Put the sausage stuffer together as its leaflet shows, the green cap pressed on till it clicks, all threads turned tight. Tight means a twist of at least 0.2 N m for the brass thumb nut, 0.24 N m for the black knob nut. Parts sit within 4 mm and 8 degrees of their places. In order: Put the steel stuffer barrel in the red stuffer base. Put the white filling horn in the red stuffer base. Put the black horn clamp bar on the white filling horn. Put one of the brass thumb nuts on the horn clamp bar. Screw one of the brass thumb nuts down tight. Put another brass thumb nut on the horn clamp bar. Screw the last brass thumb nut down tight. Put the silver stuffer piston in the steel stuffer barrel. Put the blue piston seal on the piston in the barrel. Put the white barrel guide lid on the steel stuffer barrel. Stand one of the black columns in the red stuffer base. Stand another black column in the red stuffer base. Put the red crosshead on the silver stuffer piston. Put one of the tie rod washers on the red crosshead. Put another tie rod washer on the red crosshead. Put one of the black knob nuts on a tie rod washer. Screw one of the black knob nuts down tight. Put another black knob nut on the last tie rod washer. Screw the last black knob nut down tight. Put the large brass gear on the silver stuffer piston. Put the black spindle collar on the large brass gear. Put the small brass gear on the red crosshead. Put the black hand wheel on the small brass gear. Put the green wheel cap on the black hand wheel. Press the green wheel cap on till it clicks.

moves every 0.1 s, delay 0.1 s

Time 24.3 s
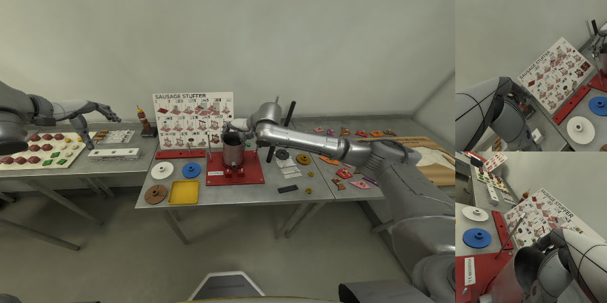C546 R507620382488599507428486568100t510495633i525612635m507611635r489608632e609581318 L399580351504598517480517404103t509510633i525388635m506387635r489387631e349525240 E497546

R501498498t497532500
R501498497t497532500
R501500497t497531501
R502501498t497531501r501493501
R502502499t497531501
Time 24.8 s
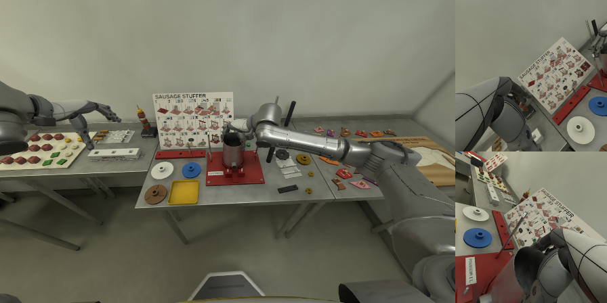C546 R507621382488599507428486568100t510495633i525612635m507611635r489608632e610581318 L399580351504598517480517404103t509510633i525388635m506387635r489387631e349525240 E497546

R501501499t497531500
R501500498t497531500
R501499498t496531500
Rt496531500
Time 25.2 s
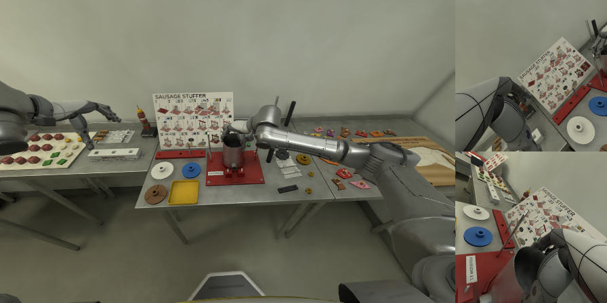C546 R507622382488599507428486568100t510495633i525612635m507611635r489608632e609582318 L399580351504598517480517404103t509510633i525388635m506387635r489387631e349525240 E497546

Rt496531500
Rt496531500i497482503
R501499499t496531500
R501503499t496531500
R501505499t496531500
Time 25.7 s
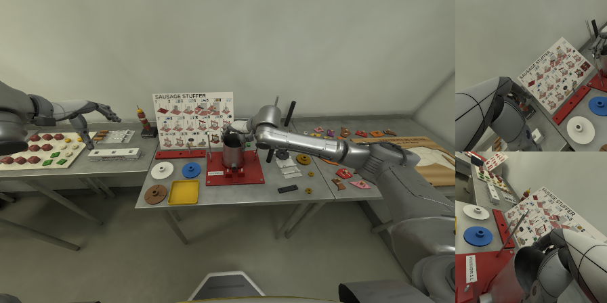C546 R507623382488599507428486568099t510496633i525611635m507611635r489608632e609583318 L399580351504598517480517404103t509510633i525388635m506387635r489387631e349525240 E497546

Rt496531500r502492501
Rt496531501m500490501
Rt496530501
Rt496531500
R501501499t497516501i499492502m500495500r501496501
Rt500501500i500501500m500501500r500501500
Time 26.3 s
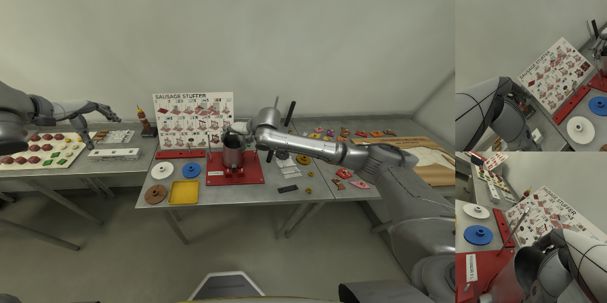C546 R507624382488599508428486568099t510495633i525611635m507611635r489608632e609583318 L399580351504598517480517404103t509510633i525388635m506387635r489387631e349526240 E497546

Rt500499500
Rm500501500r500501500
Rt500500501i499499500
Rt500500501i499500500m500501500r500501500
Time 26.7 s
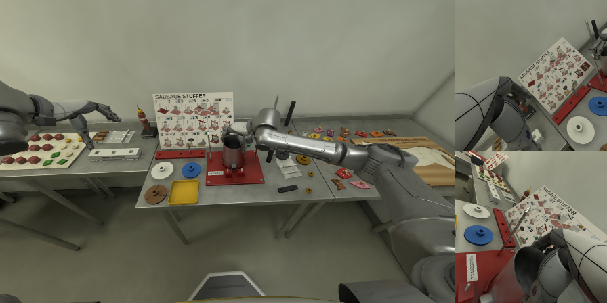C546 R507624382488599508428486568104t509492633i526613634m507613635r489610632e609584318 L399580351504598517480517404103t509510633i525388635m506387635r489387631e349526240 E497546

Rt500497499i500504498m500505498r500505498
Rt499495498i500506497m500506498r500508497
Rt499495497m500503498r500506497
R501499499t500496498i500501499m499500500r500503499
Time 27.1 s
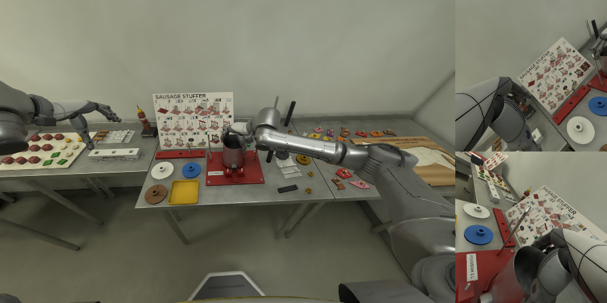C546 R507624382488599507428486568104t508487632i525618632m507618633r489616630e609584318 L399580351504598517480517404103t509510633i525388635m506387635r489387631e349526240 E497546

Rt500499500i500498501
hold
Rt500501500
hold
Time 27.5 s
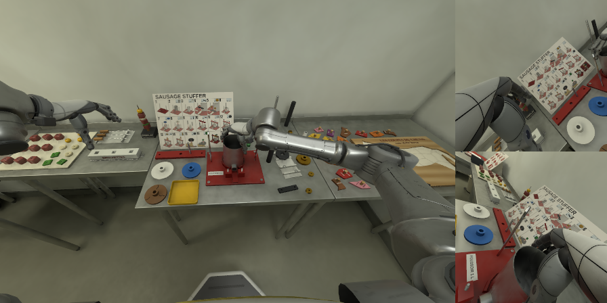C546 R507624382488599507428486568104t508485631i525617632m506617633r489618629e609583318 L399580351504598517480517404103t509510633i525388635m506387635r489387631e349526240 E497546

R501494499m501500500
R501486499
R501479499
R501476499
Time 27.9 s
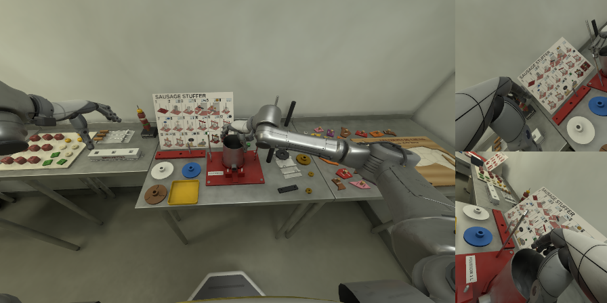C546 R507618382488599508428486568104t508486631i525617633m507617633r489618629e610581318 L399580351504598517480517404103t509510633i525388635m506387635r489387631e349526240 E497546

R501481499
R501490499
hold
hold
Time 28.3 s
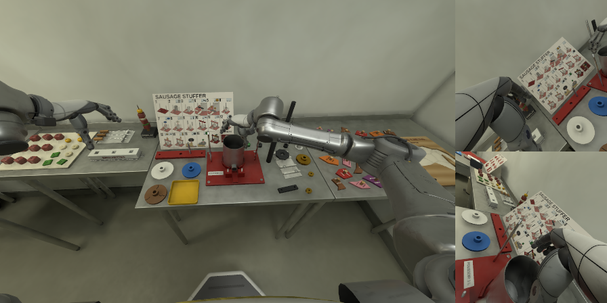C546 R507615382488599507428486568104t508486630i525617633m507617633r489618629e610578319 L399580351504598517480517404103t509510633i525388635m506387635r489387631e349526240 E497546

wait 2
Rt500501501i500499501m500499501r499492501
Rt500502502i500497502m500498501r498464497
Rt500504502i500496502m500497502r499434473
Rm500497502r501440448
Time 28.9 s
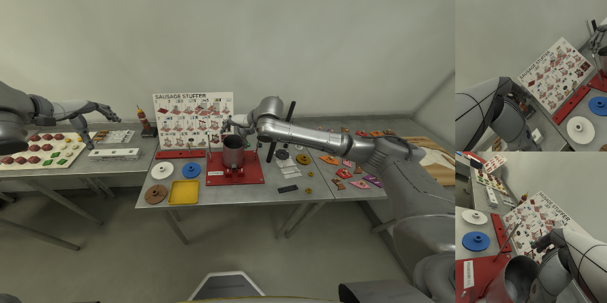C546 R507615382488599507428486568104t508487632i525614634m507615634r487576624e610578319 L399580351504598517480517404103t509510633i525388635m506387635r489387631e349526240 E497546

Rr502467452
hold
Rm500499500r501499492
Rr500500494
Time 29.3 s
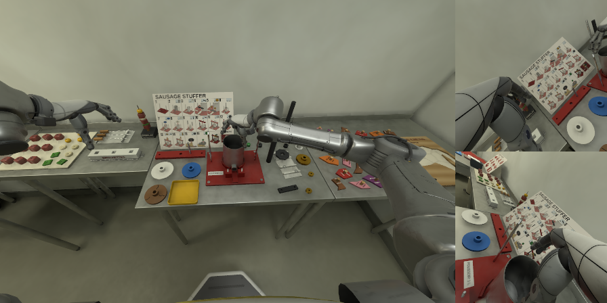C546 R507615382488599507428486568104t509490633i525613635m507613636r489543576e610578319 L399580351504598517480517404103t509510633i525388635m506387635r489387631e349526240 E497546

R503495501t501507501i500495501m500496500
R505486505499501501500t502510501i500491501m500493500
R513484516498503503500t502512501i500489500m500490500
R523491532497505505500t502511500i501490500m500490500
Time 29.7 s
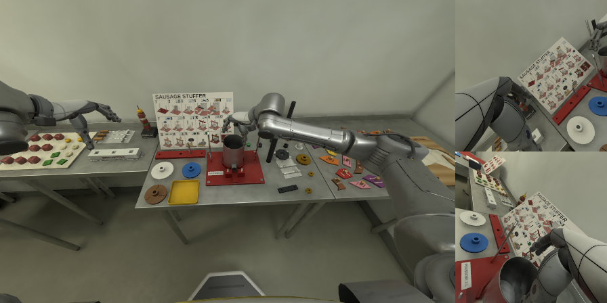C546 R509611385486599506429486569088t510500634i525603636m507606636r489543571e611575320 L399580351504598517480517404103t509510633i525388635m506387635r489387631e349526240 E497546

R531497543496507507500t502510500i501491500m500490500
R534500545495508508500t502510500i500490500m500490500
R539500539495509509500t501506500i500490500m500489500e504492500
R546500529494510509500t501504500i500496500m500495500e511494494
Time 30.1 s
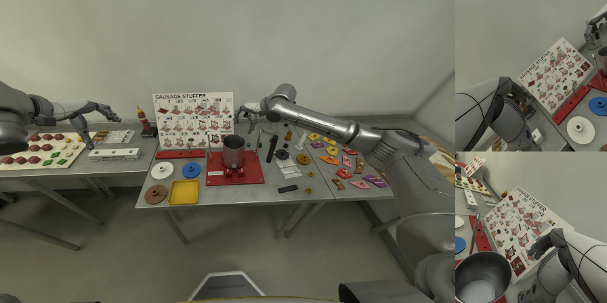C546 R523611403476597500439484578063t512512634i526590636m507592636r489543571e612572319 L399580351504598517480517404103t509510633i525388635m506387635r489387631e349526240 E497546

R552500521494511509500t500503500i500497500m500495500e515497490
R554501517494511510500t500507500i500496500m500497500
R555500516494511510500t500499500i500499500m500499500
R555501515493511509500t500504500i500497500m500497500
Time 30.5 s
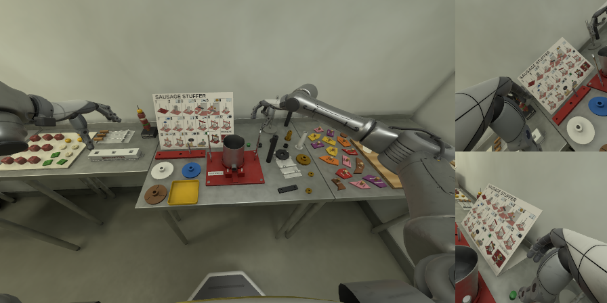C546 R547611413460591496457485589056t513515634i526587636m507588636r489543571e619571315 L399580351504598517480518404103t509510633i525388635m506387635r489387631e348525240 E497546

R554501516493510509500t500498500i500501500m500499500
R554501516494510509500
R554501515494511509500m500501500
R555501514494511509500
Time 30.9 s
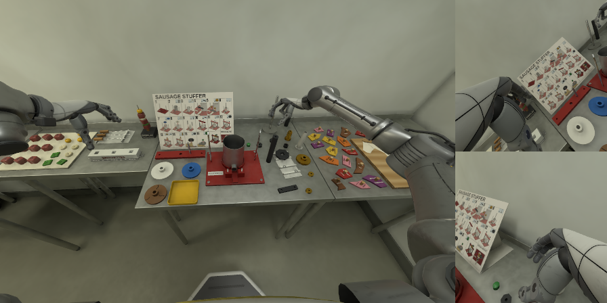C546 R567611419448585494470488595056t513515634i526587636m507587636r489543571e622572312 L399580351504598517480517404103t509510633i525388635m506387635r489387631e348526240 E497546

R555503508494510509500
R554505499494510509500e504500497
R553508489494509508500e510500490
R552509482495508507500e514502486
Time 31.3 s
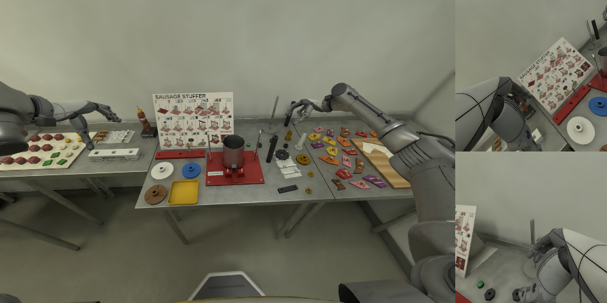C546 R592614418435576495487495599056t513515634i526587636m507587636r489543571e625572309 L399580351504598517480517404103t509510633i525388635m506387635r489387631e348526240 E497546

R547512480495507507500
R539513482496506506500
R526516487497504503500
R511518494
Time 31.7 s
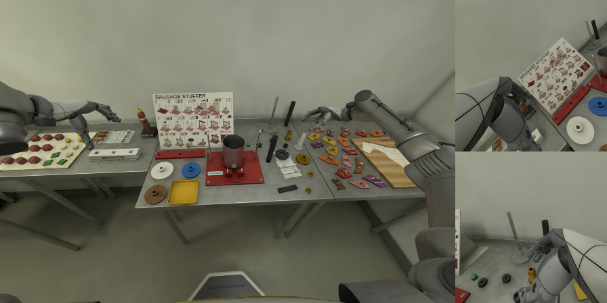C546 R606620413430571497495499600056t513515634i526587636m507587636r489543571e629575303 L399580351504598517480517404103t509510633i525388635m506387635r489387631e348526240 E497546

R501514498
R499507499500500500500
hold
hold
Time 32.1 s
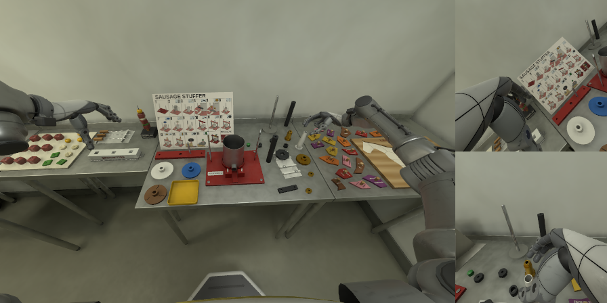C546 R607624412430571497495500600056t513515634i526587636m507587636r489543571e628577303 L399580351504598517480517404103t509510633i525388635m506387635r489387631e348526240 E497546

hold
hold
R499498499
R498498499
hold
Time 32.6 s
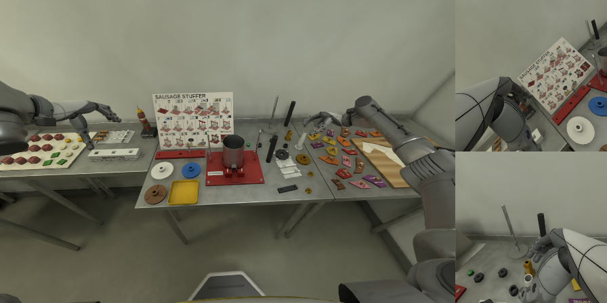C546 R606623413430571497495500600056t513515634i526587636m507587636r489543571e628577303 L399580351504598517480517404103t509510633i525388635m506387635r489387631e348526240 E497546

hold
hold
R498510498t501504500i500496500m500496500
R497521497t501507500i500493500m500493500
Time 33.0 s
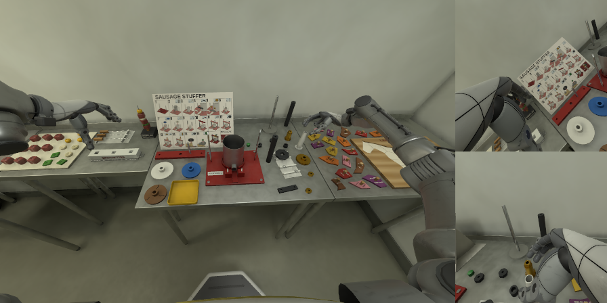C546 R606626412430571496495500600052t513517634i526585636m507585636r489543571e628577304 L399580351504598517480517404103t509510633i525388635m506387635r489387631e348526240 E497546

R498529497500500501500t502510500i500490500m500490500
R499530498t502511500i500490500m500489500
R499526498t502510500i500489500m500489500
R499518498t501509501i500489500m500489500
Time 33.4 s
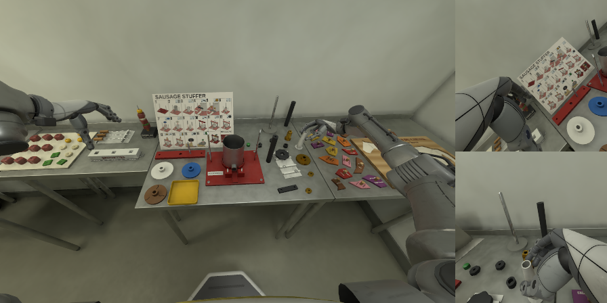C546 R605637412429570496495500600029t515528634i526574636m507573636r489543571e623583306 L399580351504598517480517404103t509510633i525388635m506387635r489387631e348526240 E497546

R500508499t501509500i500494499m500494499
Rt501505500i500494500m500494500
Rt500504499i499497500m500497499
R500499498t501511496i499494498m500493497r500501498
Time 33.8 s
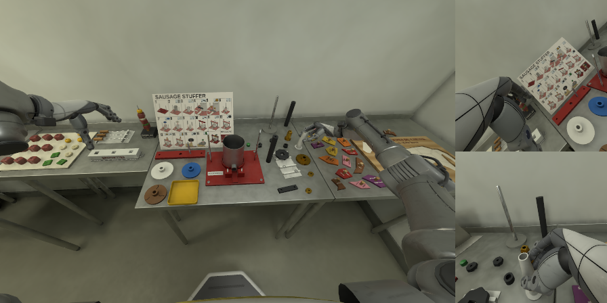C546 R605640412429570497495500600019t515531635i526567636m507568636r489543571e622584307 L399580351504598517480517404103t509510633i525388635m506387635r489387631e348526240 E497546

Rt502519493i498491496m499491495r500500497
Rt502521493m499490496r500500497
Rt502521493i499491497r500500497
Rt502520493r500500497
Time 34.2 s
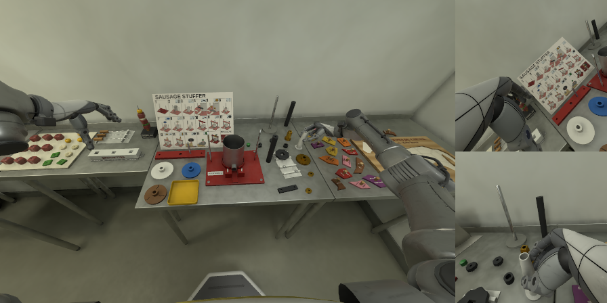C546 R605640412429570497495500600017t516533634i525566635m506567635r489543568e622584306 L399580351504598517480517404103t509510633i525388635m506387635r489387631e348526240 E497546

Rt502520494m500490496r500500497
Rt501520494r500501497
Rt501520494r500501497
Rt501520494r500501497
R499497498t501520494r500501497
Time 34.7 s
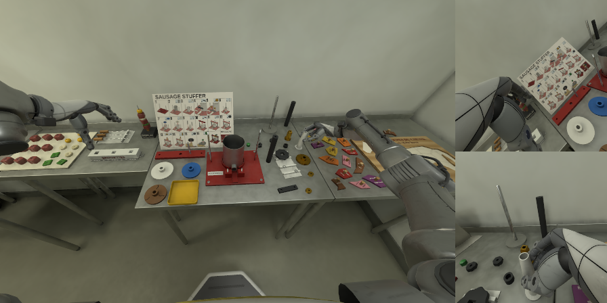C546 R605640412429571497495500600017t516533634i526566635m507567635r489544563e622584306 L399580351504598517480517404103t509510633i525388635m506387635r489387631e348526240 E497546

R498487496501500499500t501520494
R495477492503499498500t501520494r500502499e518491487
R488476481507495496500t501520494e527491474
R480483470511492493500t501520494
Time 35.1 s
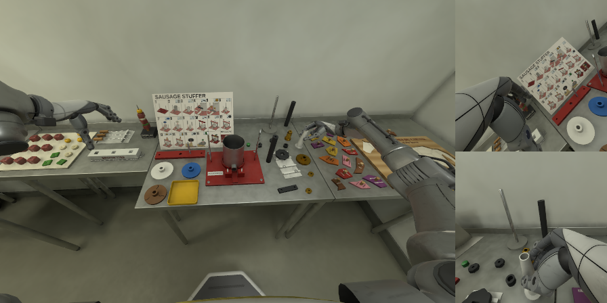C546 R604634410431572498493497600017t516533634i526566635m507567635r489546561e630582299 L399580351504598517480517404103t509510633i525388635m506387635r489387631e348526240 E497546

R475487464513490491500t501520493
R474488463513490491500t501520493
R475489464513490492500t501520494
R475490464513490492500t501520494
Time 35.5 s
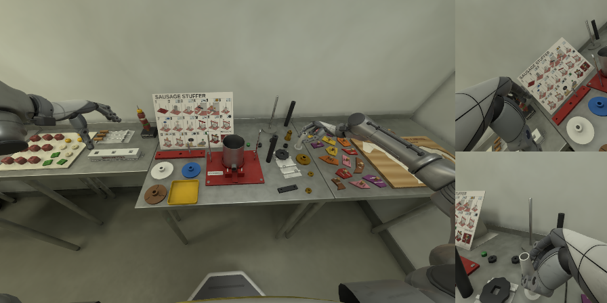C546 R594629396442581503478481596017t516533634i526566635m507567635r489547561e642578283 L399580351504598517480517404103t509510633i525388635m506387635r489387631e348526241 E497546

R475489464514489492500t501520494
R474490464513489492500t501520494e513486477
R475490464513490492500t501520493
R475490464513490491500t501520493
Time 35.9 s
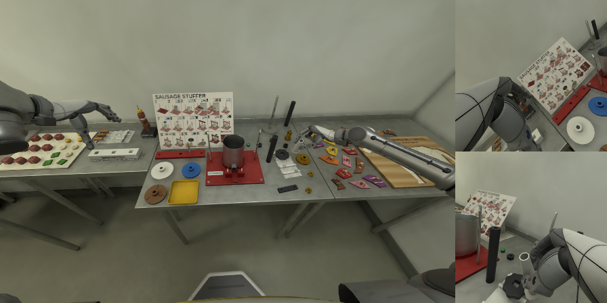C546 R584625382452587512461466586017t516533634i526566635m507567635r489547561e648571272 L399580351504598517480517404103t509510633i525388635m506387635r489387631e348526241 E497546

R473493466513490491500t501520493
R470495470513490492500t501520494
R468498473513489492500t501520494
R466499474513489492500t501520494
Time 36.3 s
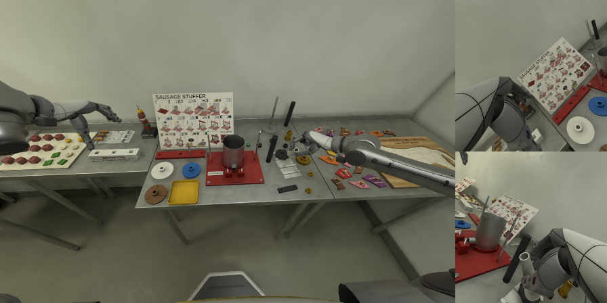C546 R573623369461589523445457572017t516533634i526566635m507567635r489547561e651570266 L399580351504598517480517404103t509510633i525388635m506387635r489387631e348526241 E497546

R466500475513490491500t501520494
R466500477514490491500t501520494
R464503480514490492500t501520493
R462505483513490492500t501520493
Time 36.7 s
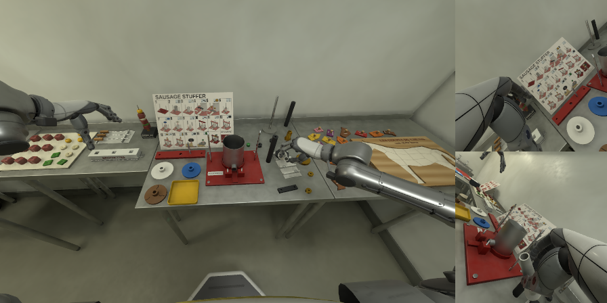C546 R559623360470588536429454553017t516533634i526566635m507567635r489547561e647585262 L399580351504598517480517404103t509510633i525388635m506387635r489387631e348526241 E497546

R460508486513490491500t501520493
R460509488513490491500t501520494
R460509488513490492500t501520494
R460509487514490492500t501520494
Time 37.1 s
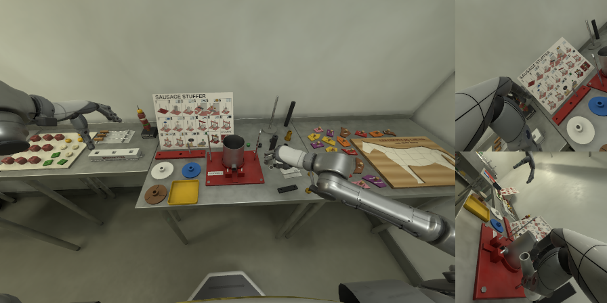C546 R542626355475584549416456533017t516533634i526566635m507567635r489547561e639600264 L399580351504598517480517404103t509510633i525388635m506387635r489387631e348526241 E497546

R460509487514490491500t501520494
R460509487513490491500t501520494
R460510488513490491500t501520493
R461510488513490491500t501520493
